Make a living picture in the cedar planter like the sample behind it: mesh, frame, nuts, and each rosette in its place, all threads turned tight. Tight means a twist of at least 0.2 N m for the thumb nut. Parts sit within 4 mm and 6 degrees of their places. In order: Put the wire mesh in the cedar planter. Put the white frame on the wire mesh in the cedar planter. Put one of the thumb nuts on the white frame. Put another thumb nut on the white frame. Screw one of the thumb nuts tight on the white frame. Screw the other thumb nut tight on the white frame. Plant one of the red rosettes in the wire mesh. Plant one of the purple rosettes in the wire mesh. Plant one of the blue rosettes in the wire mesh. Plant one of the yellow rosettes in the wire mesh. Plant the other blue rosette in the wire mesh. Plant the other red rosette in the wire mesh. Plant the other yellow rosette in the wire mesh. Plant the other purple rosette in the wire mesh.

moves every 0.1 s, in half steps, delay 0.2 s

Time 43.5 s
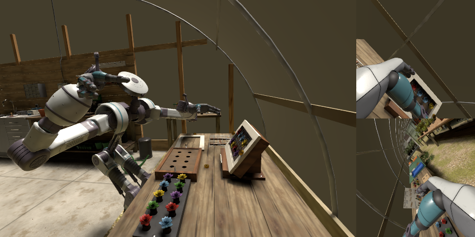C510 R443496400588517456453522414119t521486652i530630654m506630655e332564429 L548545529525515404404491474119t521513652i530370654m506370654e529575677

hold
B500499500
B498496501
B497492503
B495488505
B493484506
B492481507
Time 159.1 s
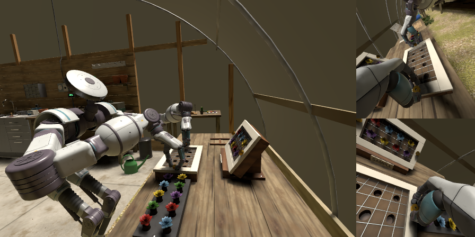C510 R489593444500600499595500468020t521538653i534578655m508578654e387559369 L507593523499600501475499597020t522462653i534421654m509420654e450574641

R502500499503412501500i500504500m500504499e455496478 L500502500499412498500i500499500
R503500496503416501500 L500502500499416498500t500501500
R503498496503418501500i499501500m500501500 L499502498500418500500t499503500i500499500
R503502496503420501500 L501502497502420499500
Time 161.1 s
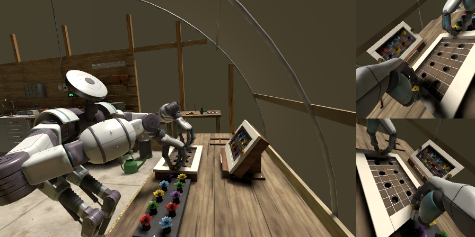C510 R489594443499600501598501521015t520540652i534577654m509575653e378557364 L507594523500600501430499571015t523458652i534424654m508421654e449571644

R500496504497586499500t504513497i498492498m500497499 L502498504498586501500t500485495i499507498m500509497
R500496504497590499500t505511497i499493498 L503498501498588501500t500486496
R500496504498590501500t504509497i499494498m500499499 L503498501498590501500t499488496i499506498m500508497
R500496504498564501500t504506498i499495498m500500499 L502498499498564501500t499489497i499505498m500507497e526514453
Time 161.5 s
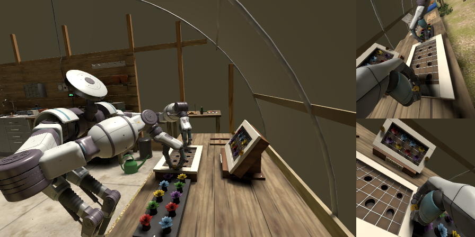C510 R489593444500600501591500459016t520540653i534577655m509576653e388558370 L507594523501600500485500599016t523459653i534424654m509421655e451573640

R500496504496528502500t504505499 L500498500501530502500t499490497i499504499
Rt504507499i499495499m500498500 Lm500506498
R498496501t504512497i498492498m500495499 L499498498500500500500t499491497i499503499m500505498
Rt503511497i498491497 Lt498494498i500502499m500504498
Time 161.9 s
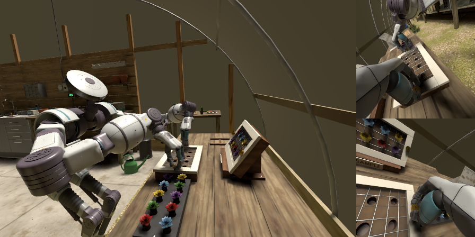C510 R490593444500600501576500434017t522540653i534577655m509577654e396558374 L507594523500600500515500599016t522460653i533424654m509422654e454575634

Rt502509497i499492497
Rt502508498i499493498m500496498 Lt499492498
Ri499492498 Lt499489497i499504499m500505498
Rt501505499i499495499m500498499 Lt499493498i499502500m500504499
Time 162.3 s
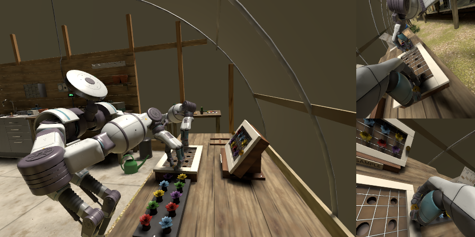C510 R489593444500600500576500435016t523540653i534577655m508577654e396558375 L507594523500600500514500599017t522460653i534424654m509422654e454575634

Rt500501500i500499500m500499500 L498498501500498500500t500498500i500501500m500501500
R498500501500486500500t500499500i500500499m500501500e486492489 L498498501500486500500t500501500i500499500m500499500
R500500500500452500500i500501500 L498500501500454500500t500501500
R499500498500422500500t500499500m500501500 L498500501500424500500t500501500i500498500m500499500
R499500498502410499500i500502500m500501500e424496456 L497500499500410500500i500498500m500499500
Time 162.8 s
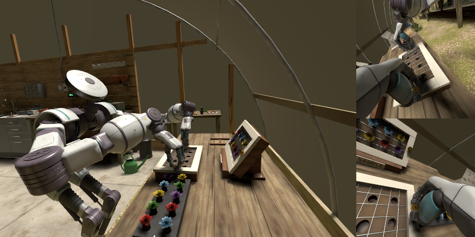C510 R490593444499600500585501447019t522539653i534578655m508578654e392557372 L507594523500600500499500600020t522462653i533423654m509420654e452575637

R499500498502410499500t500497500i500504500m500504500e432486463 L499500498500408500500t500503500i500496500m500497500e483504524
R501500497502412499500t500496500 L500500500500412500500
R503502496502414499500m500503500 L500502500499416498500i500499500
R503502496504418500500m500501500e477504489 L500500500499418498500t500502500i500499500m500500499
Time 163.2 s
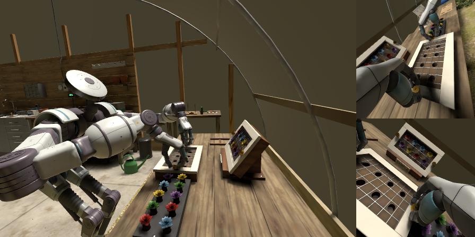C510 R489593444499600498600501509025t522536653i534582655m508581654e380556365 L507594523499600500439499579025t522464653i533419654m509417655e449575643

R503500496503420501500t499499500 L499502498500420500500m500501500
R503500496503420501500 L502500499502420499500
R502504499503420501500i499498499m501500500 L501500497502418499500t499500500i500499500m500500501
R504504498503416501500t500504500i499494499m501497500 L501502497502414499500t500496500i500502501m500503500e539496431
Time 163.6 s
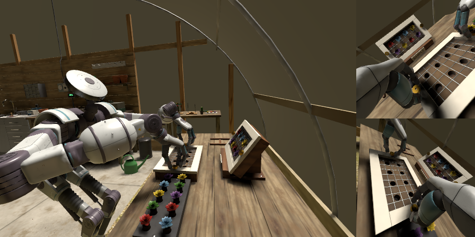C510 R490593443500600499577500564028t522534653i534582655m508582654e378557365 L507593523499600499405500531027t522466653i533418654m509418654e452575637

R504502498501410502500m500496501 L501502497503410501500i500503501m500505500
R502502499501420502500m500496500 L502500499504422500500t500496500i500504500m500505499
R501502502501456502500i500499500m500500499 L502500499504456500500t500499500i500501500m500501500e522496451
R498502501499500503500t501513496i499495498m500495497 L500500500504500498500t501492497i499504498m500504498
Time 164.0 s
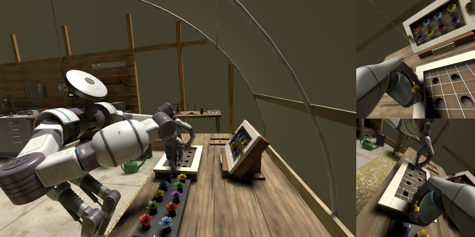C510 R490593443501600500527499596021t522537653i534578654m509579655e388562370 L507594522500600499404499471021t522462653i534421655m509421655e459576622

R496498502499546503500t502524492i498489497m499491496e467480479 L496498502502546499500t502482494i499508497m499507496
R496498502498576501500t502519494i499491497m499493497e444464466 L497498504500576500500t502477492i499510496m499510495
R496498502500584500500i499491497m500495499 L497496504500584500500t502475491i499512496m499512495
R497498504501582497500t504519494i498489496m500495498 L500496504499582498500t501475491e462494571
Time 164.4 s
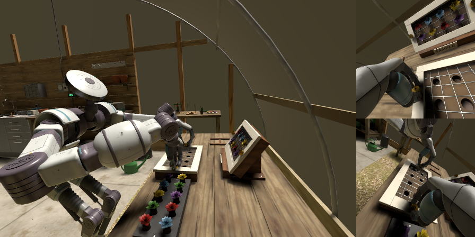C510 R490593443499600499550501587016t520540652i534577654m508575652e384558367 L507594522500600500400500495015t523459652i534423653m508423653e457574629

R499498503501578497500t505521494i498489497m500493498 L501498502497580499500i498513496m500513495
R499498503501576497500t505523492i498488496m500493497e481472489 L501496502498578501500m500513495e471480553
R499500503500576500500i498487496m500492497 L501498502498576501500t500478492i498511497
R499498503499576498500t505521494i498489497m500493498e508480503 L501498502497576499500t500480493i498509497m500512495
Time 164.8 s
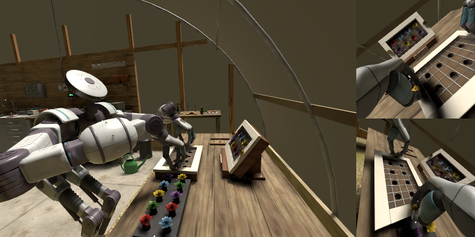C510 R490593443500600500589500545015t520540652i534576654m509575653e376553364 L507594523500600501414499551014t523458652i534424653m508423654e451572641

R500500504499580498500t505518495i498490497m500493498 L501498502498578501500t500483495i498508498m500510496
R500500504499584498500t506517495i498491497m500495498 L501498502498582501500t500486496i498507498m500508497
R500500504500586500500t505512497i498493498m500496499e557490529 L500500500498586501500t499489496i498506498m500507497
R500500504498588501500t505509498i498495498m500498499 L500500500498588501500t499491497i499505498m501506497
